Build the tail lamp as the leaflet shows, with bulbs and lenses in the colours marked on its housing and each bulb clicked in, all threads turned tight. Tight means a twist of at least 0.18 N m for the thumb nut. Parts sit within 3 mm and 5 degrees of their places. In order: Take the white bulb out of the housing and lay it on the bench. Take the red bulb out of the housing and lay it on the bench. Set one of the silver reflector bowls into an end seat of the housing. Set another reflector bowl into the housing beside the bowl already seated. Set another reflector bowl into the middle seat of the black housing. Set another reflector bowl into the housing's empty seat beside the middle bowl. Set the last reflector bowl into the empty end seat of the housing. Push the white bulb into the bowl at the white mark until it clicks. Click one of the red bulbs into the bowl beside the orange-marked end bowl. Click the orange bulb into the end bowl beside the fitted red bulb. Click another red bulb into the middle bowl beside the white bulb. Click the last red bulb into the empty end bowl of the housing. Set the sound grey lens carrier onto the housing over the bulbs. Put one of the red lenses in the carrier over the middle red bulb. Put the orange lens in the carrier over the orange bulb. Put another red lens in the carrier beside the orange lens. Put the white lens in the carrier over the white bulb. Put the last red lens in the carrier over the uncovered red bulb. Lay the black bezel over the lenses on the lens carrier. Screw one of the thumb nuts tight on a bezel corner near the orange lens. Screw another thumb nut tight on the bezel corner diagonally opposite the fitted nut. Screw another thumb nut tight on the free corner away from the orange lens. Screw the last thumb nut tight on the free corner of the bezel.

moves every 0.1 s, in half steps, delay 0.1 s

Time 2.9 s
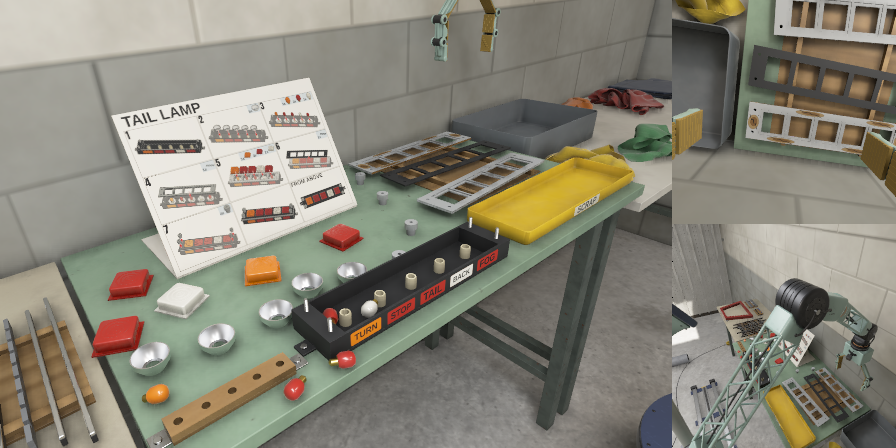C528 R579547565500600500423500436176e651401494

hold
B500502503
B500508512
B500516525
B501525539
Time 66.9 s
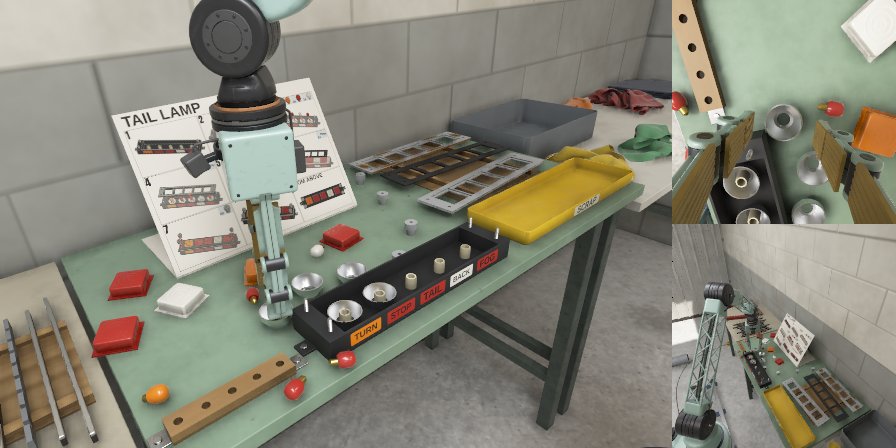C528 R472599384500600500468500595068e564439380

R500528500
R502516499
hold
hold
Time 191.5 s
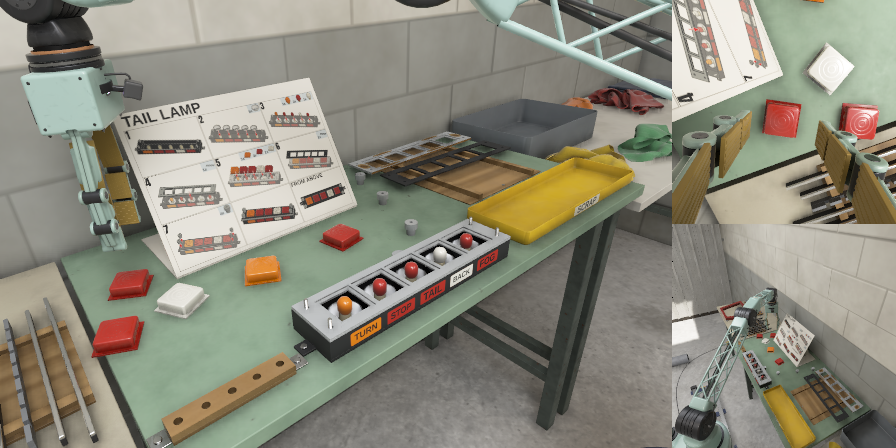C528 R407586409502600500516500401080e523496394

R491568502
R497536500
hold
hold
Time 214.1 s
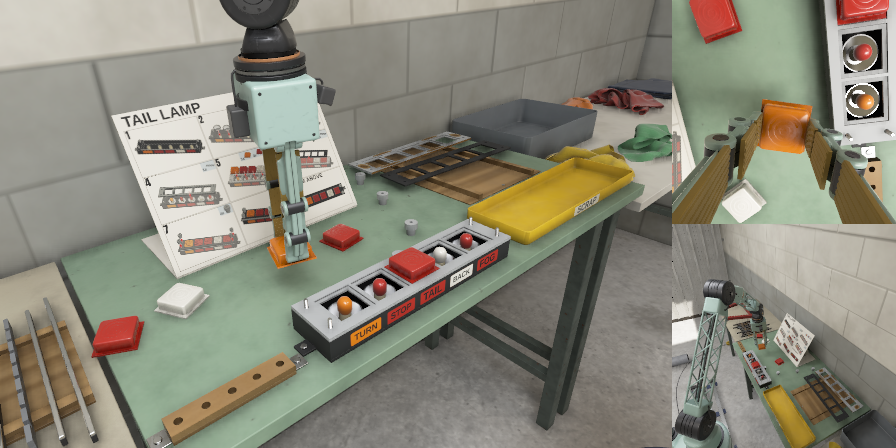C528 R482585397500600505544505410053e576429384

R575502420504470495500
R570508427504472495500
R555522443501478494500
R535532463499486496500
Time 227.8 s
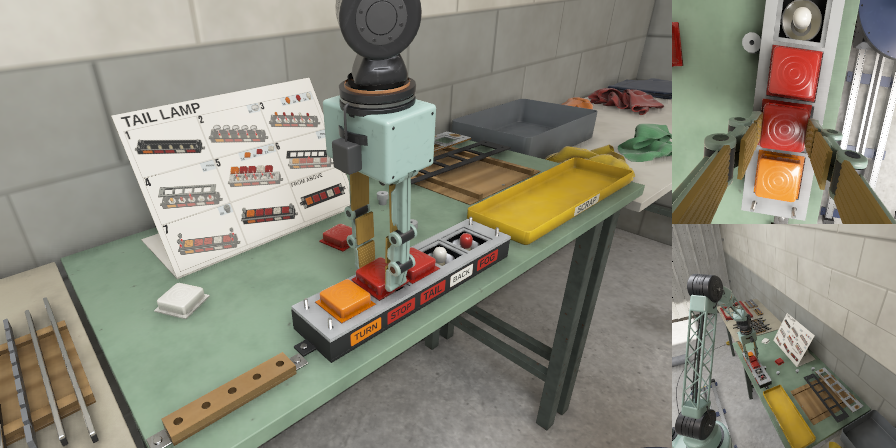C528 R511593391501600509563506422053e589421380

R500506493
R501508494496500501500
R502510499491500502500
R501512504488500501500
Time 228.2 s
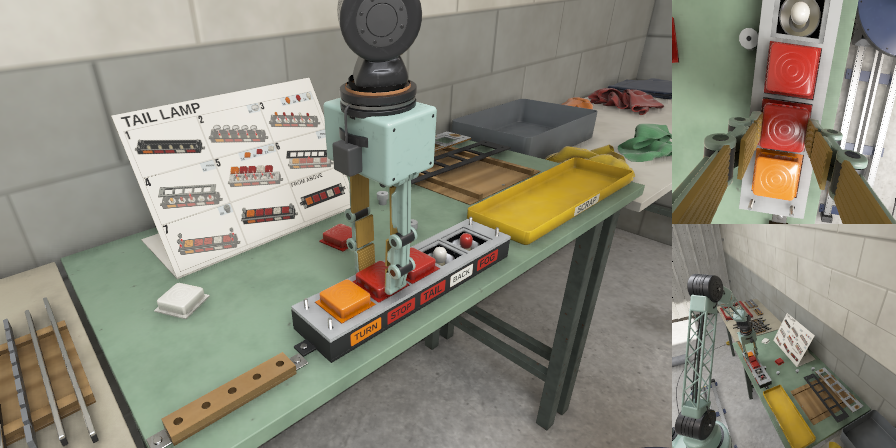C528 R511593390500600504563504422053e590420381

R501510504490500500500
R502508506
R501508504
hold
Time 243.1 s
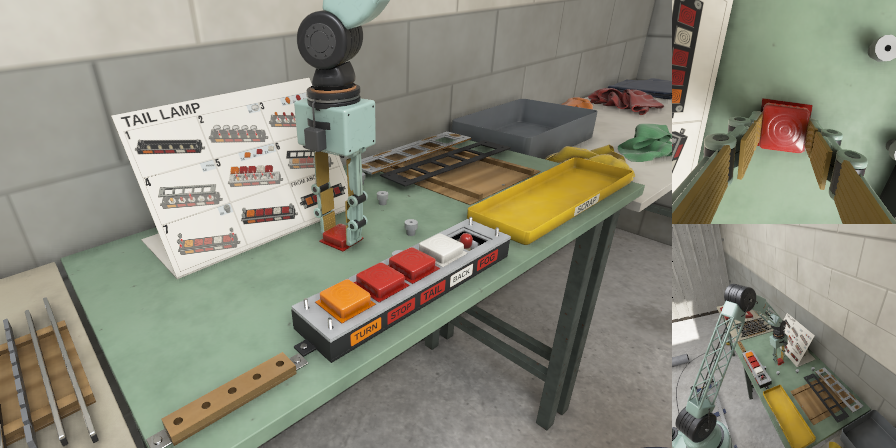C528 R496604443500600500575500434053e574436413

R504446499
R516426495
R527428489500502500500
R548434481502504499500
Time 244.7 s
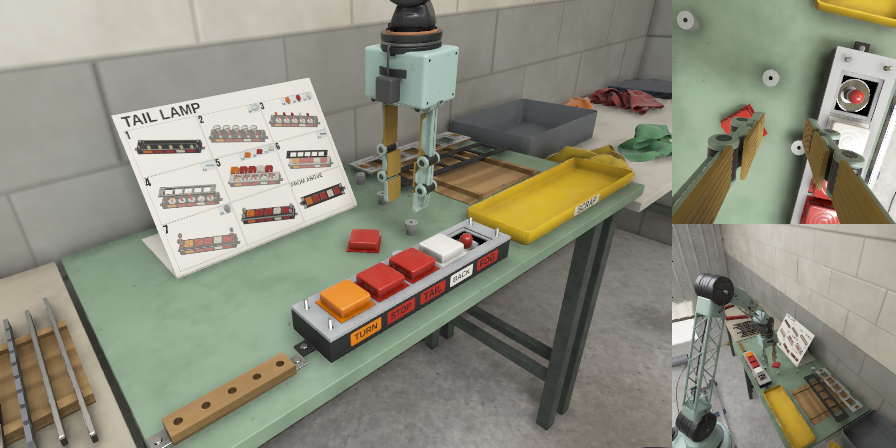C528 R525582432499600505569504427049e605414399

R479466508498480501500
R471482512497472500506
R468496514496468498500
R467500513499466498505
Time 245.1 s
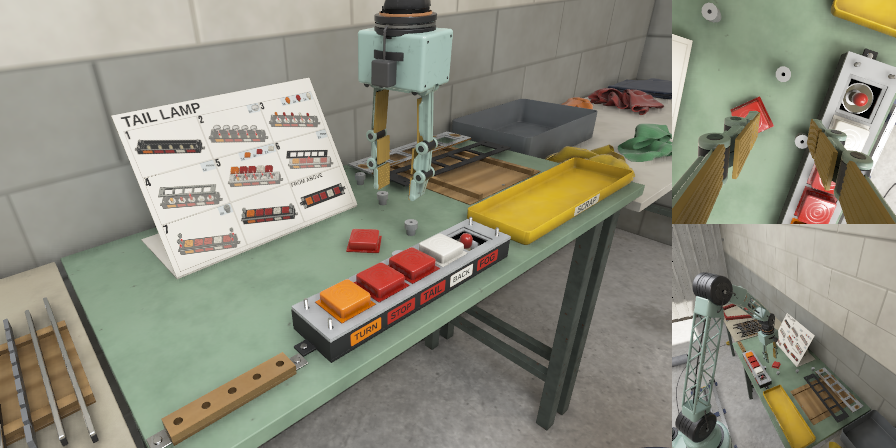C528 R521577434499600503580503440064e604415400

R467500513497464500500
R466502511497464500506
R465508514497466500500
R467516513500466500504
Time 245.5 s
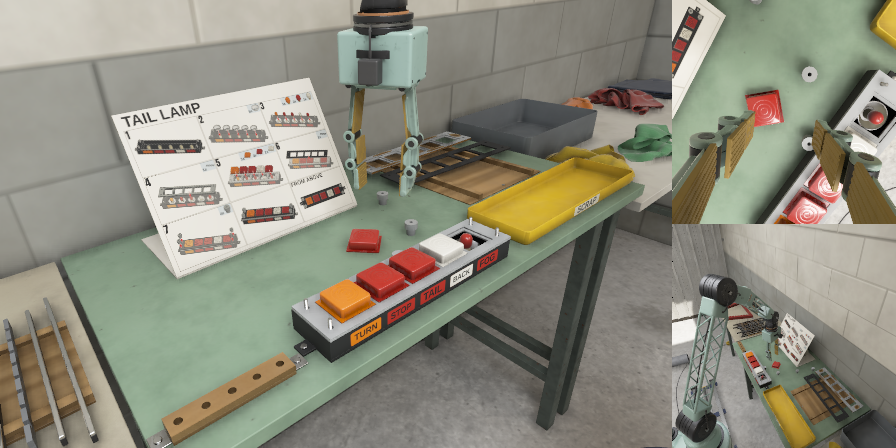C528 R513577437500600501594500465075e599418403

R470544513500468500500
R472572509498472501500
R482582506498482501500
R492574503501492502500
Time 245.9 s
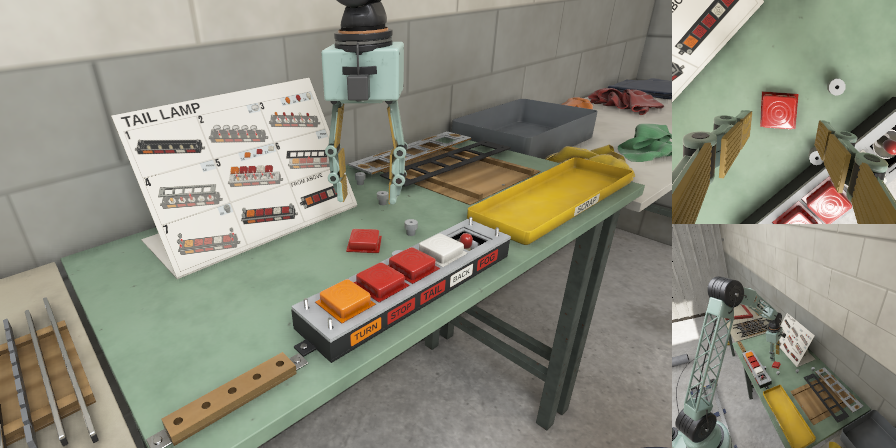C528 R507590439501600499599499484080e588425408

R498544501501498502500
hold
R500500500
hold
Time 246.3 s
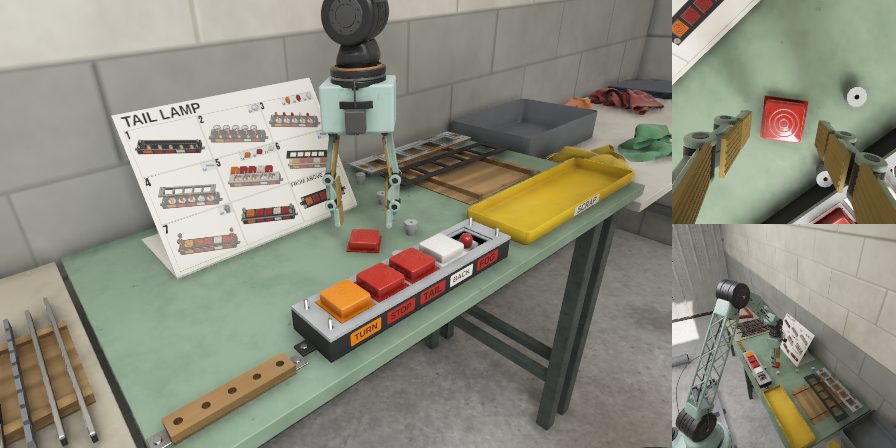C528 R507595439501600500599499485080e585427409

R500502500501500502494
R502514499
R500532497
R499544498
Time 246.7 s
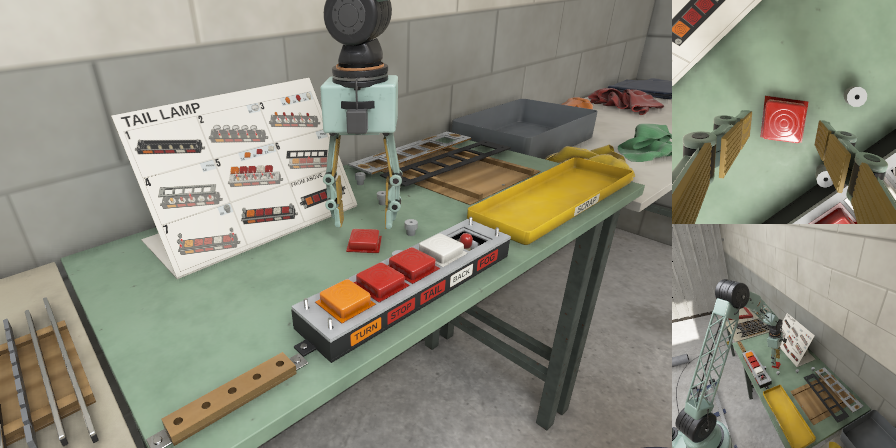C528 R507598439500600500599500485074e583428409

R499540498
R500526500
hold
hold
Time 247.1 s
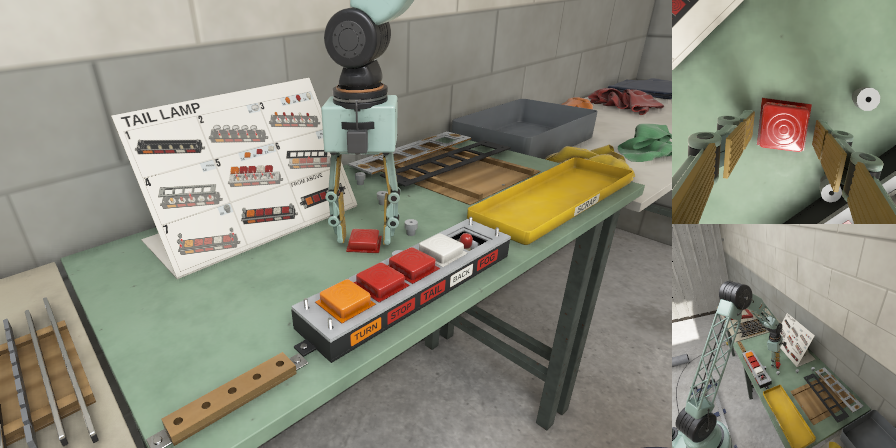C528 R507604439500600500599500485074e580431410

R500498500500500500476
hold
hold
hold
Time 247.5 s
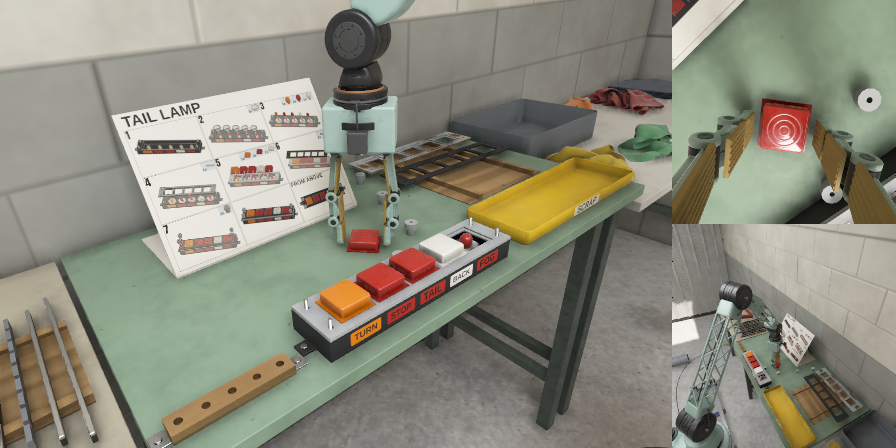C528 R507604439500600500599500485070e580431410

hold
hold
hold
R500500500500500500496
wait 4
R502472499
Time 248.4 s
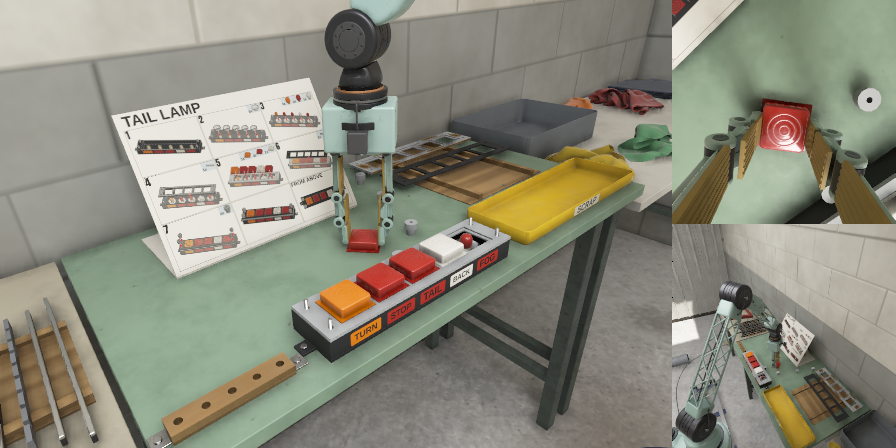C528 R507604439500600500599500485053e580431410

R506444498500502500500
R514420495501506502500
R526420491501512502500
R544428485500522500500
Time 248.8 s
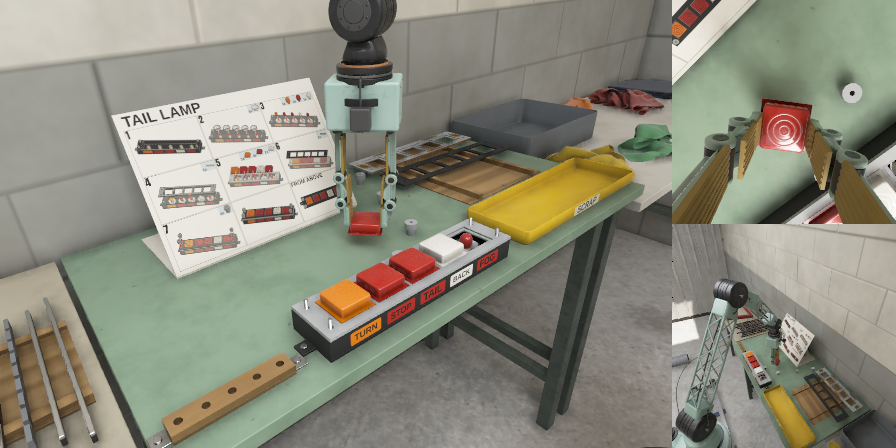C528 R510590438499600501598502481053e590423406

R559446478502528499500
R568470474502532499500
R574486472503536498500
R575498473503536498500
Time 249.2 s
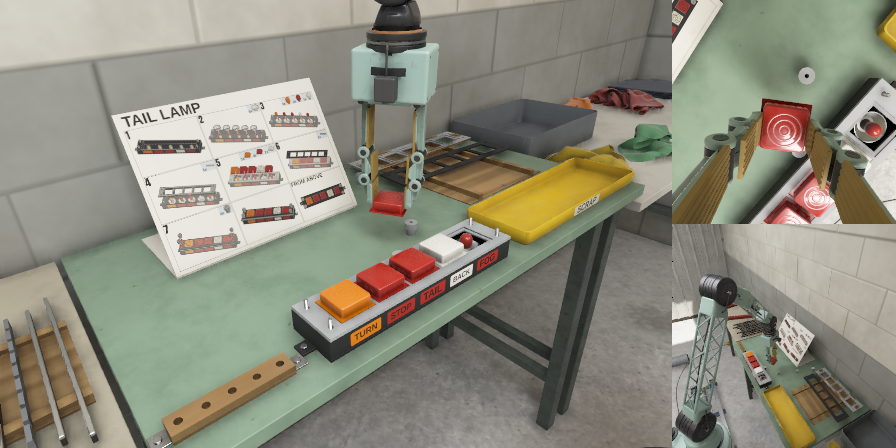C528 R523582433497600503591504459053e604415400

R574500472503536498500
R574500472503536498500
R574502472502536499500
R575508473503536498500
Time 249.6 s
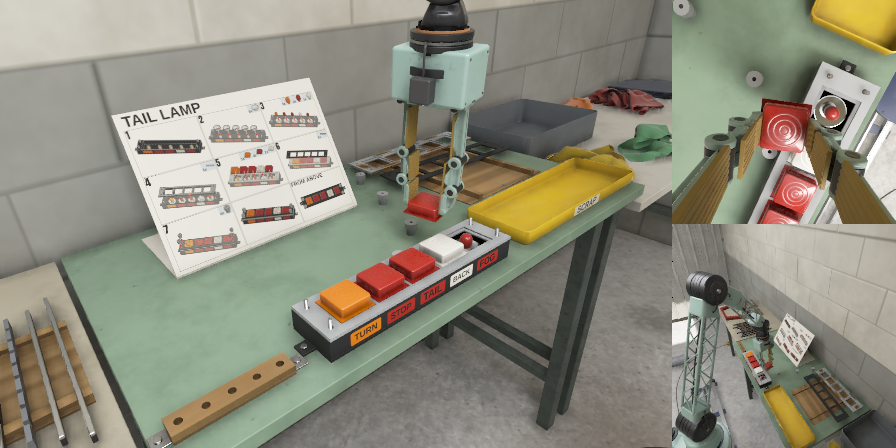C528 R540582426498600507575506434053e614410395

R571514474503534498500
R554532479502526496500
R535546486499516496500
R514536495498508497500
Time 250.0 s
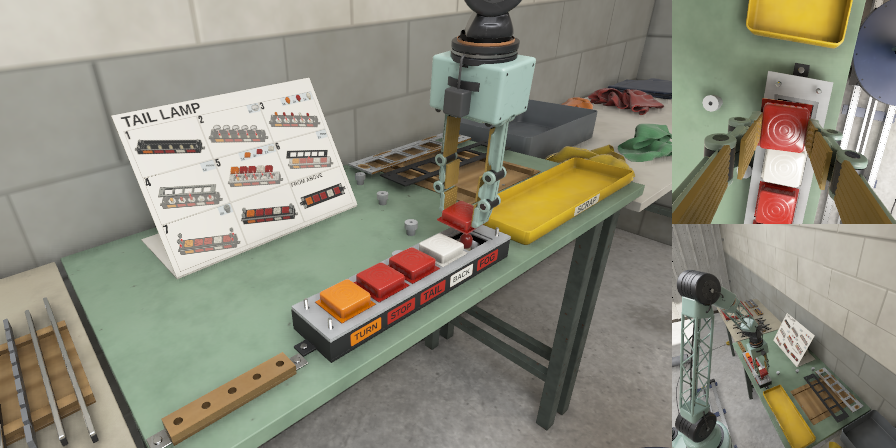C528 R551590423501600509563506423053e617409393

hold
R501498502500500500500
R500500500
hold
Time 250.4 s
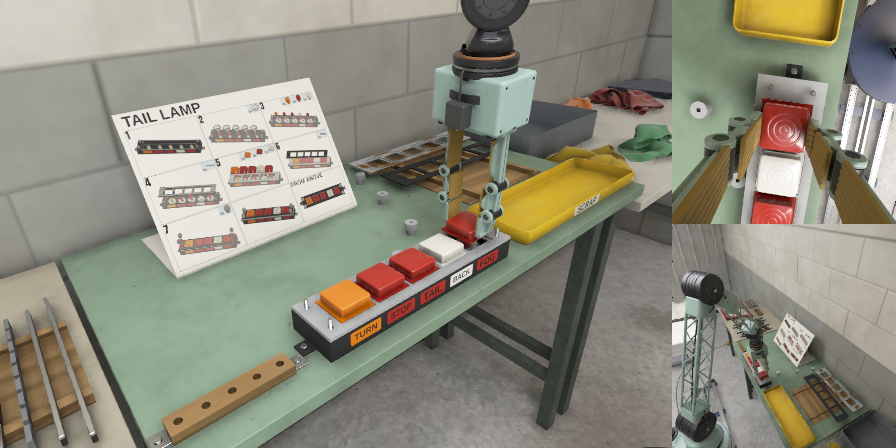C528 R551590423501600508563506422053e615409394

R500502500
R500506500
R501512502500502500500
R501516502
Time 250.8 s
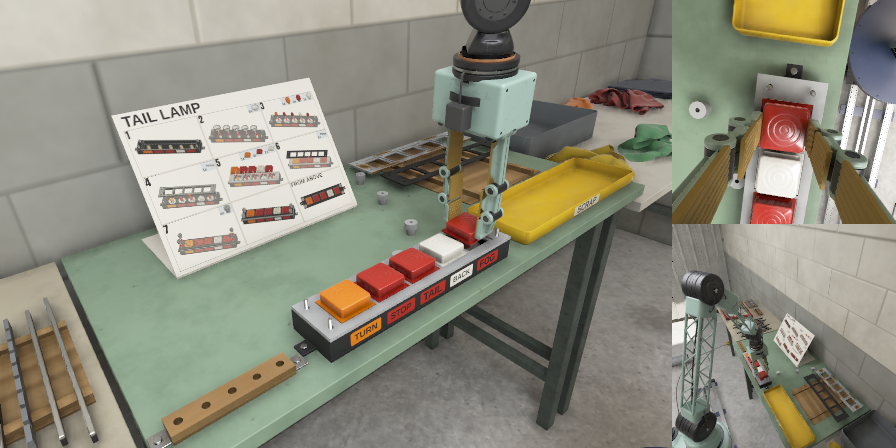C528 R551592423501600508562506422053e614410394

R501514502
R500508497
R500504493
R499504496496500501500
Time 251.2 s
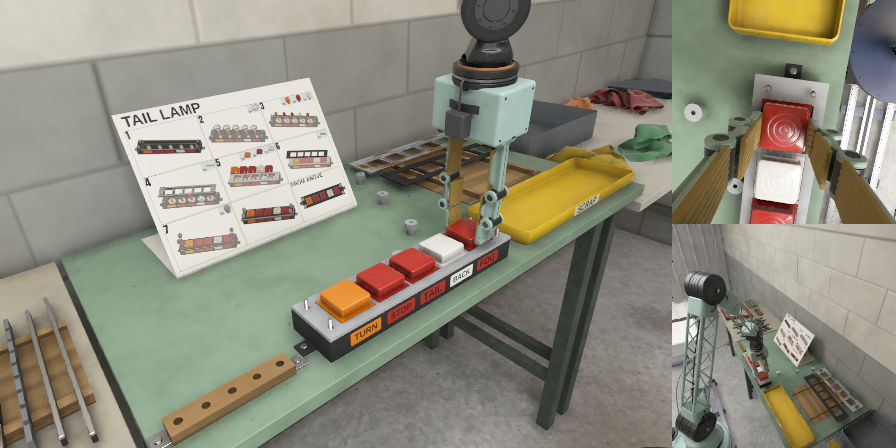C528 R551593422501600508562506422053e612411395

R500504500490500500500
R501506504488500501500
R501506504488502501500
R501504504
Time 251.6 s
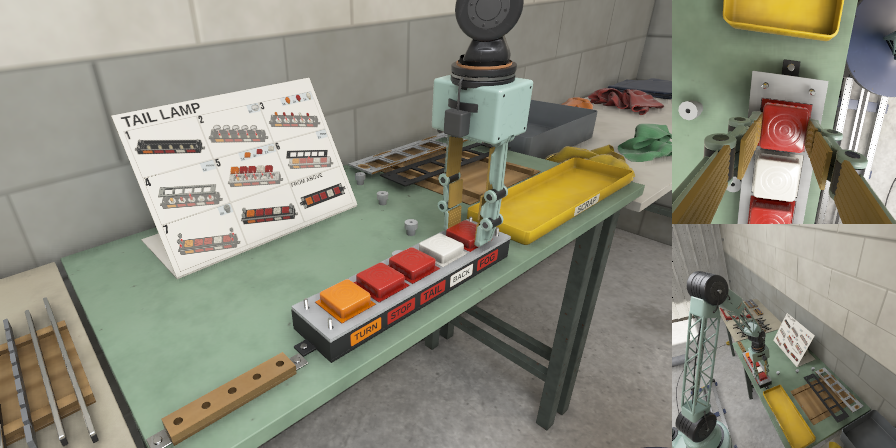C528 R551594423500600501562501421053e612411398

hold
hold
R501502502500500500511
hold
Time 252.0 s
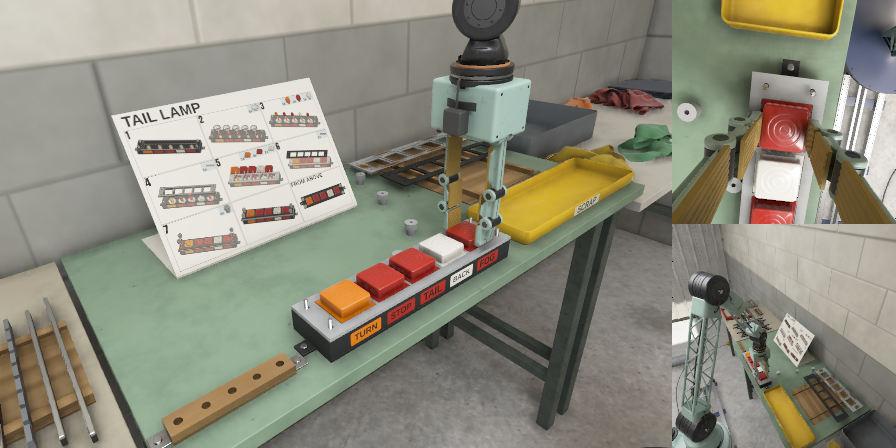C528 R551594423500600500562500421053e612411399

hold
R500502500500500500500
R500496500
R501474504
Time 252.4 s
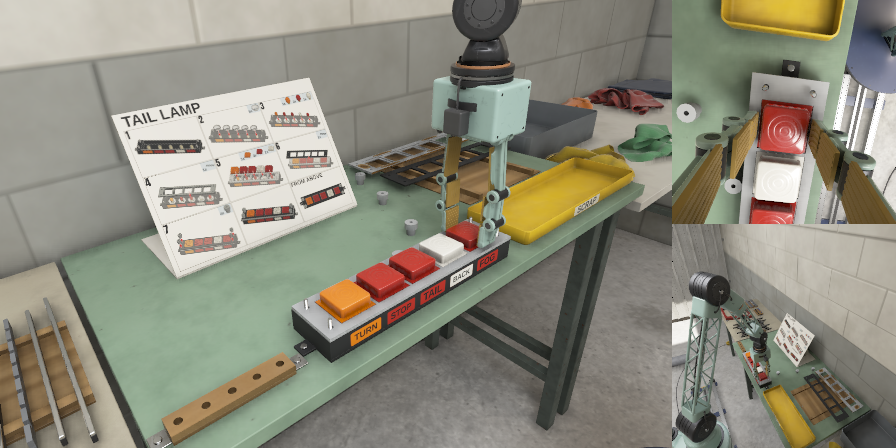C528 R551594423500600500562500421064e612411399

R502450513500500500504
R506446541
R510460573500500500505
R512480596
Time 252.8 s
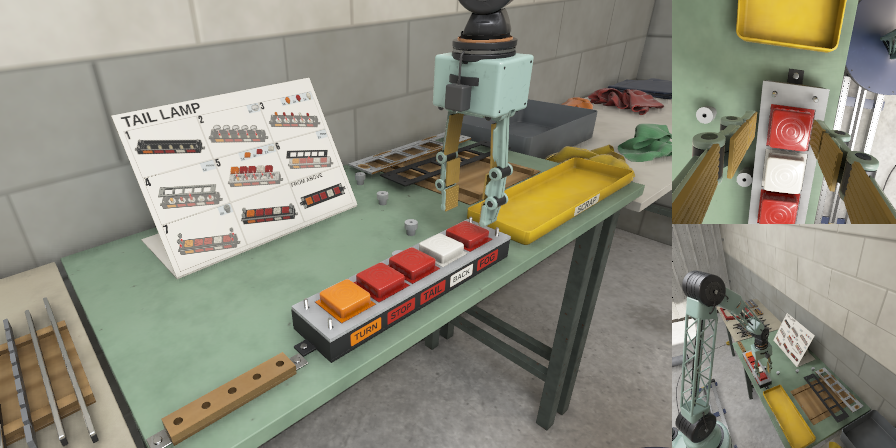C528 R552585431500600500562500421073e620409399

R517490605500502500505
R516500611
R517502612503502498504
R516502611
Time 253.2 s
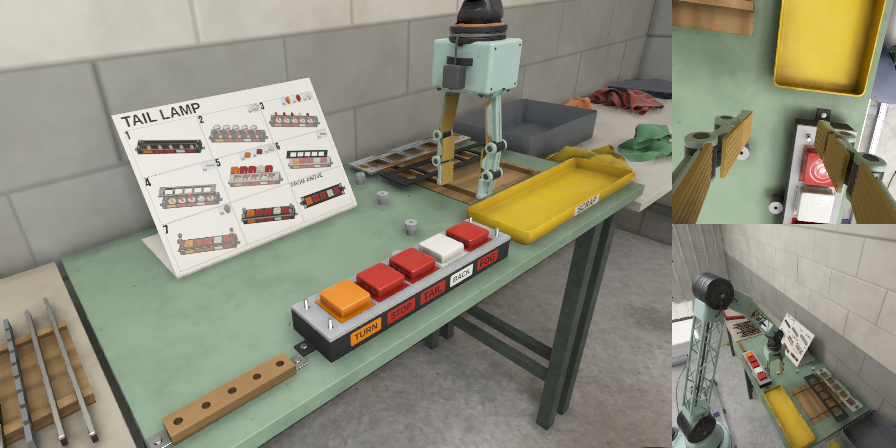C528 R555583453499600498561499421083e620411410

R516502611506502498505
R518502610
R516502611504500499505
R517502612504500499500
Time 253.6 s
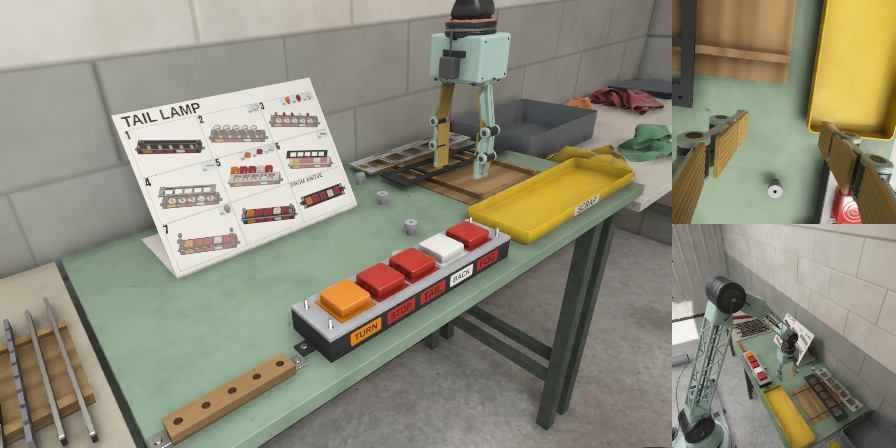C528 R558583476499600498561499420093e619414422

R517504612504502499505
R517502612
R516502611504500499504
R516502611
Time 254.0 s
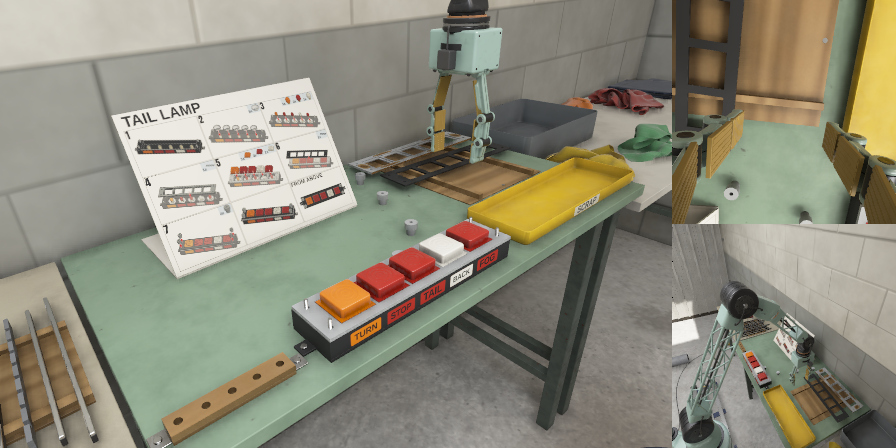C528 R561583499499600498560498420102e619419435

R516502611506502498505
R516506611
R515512609504502499504
R515530606
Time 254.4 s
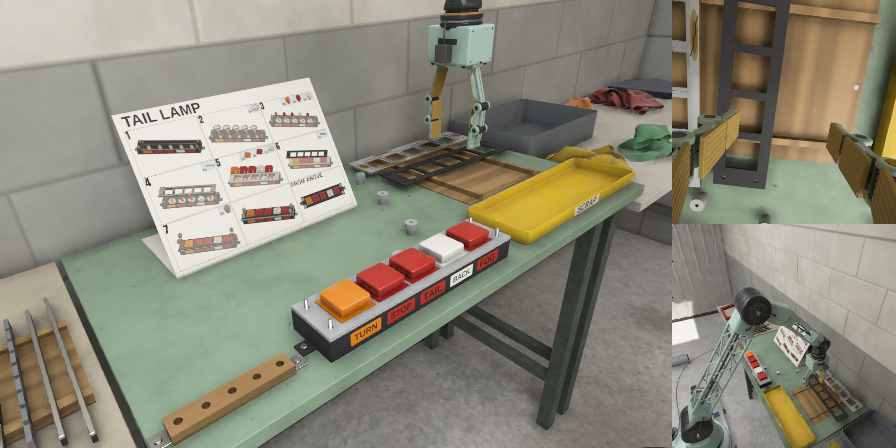C528 R564584521500600498559498419111e618426448

R514546595
R509558566
R505556536
R501536512
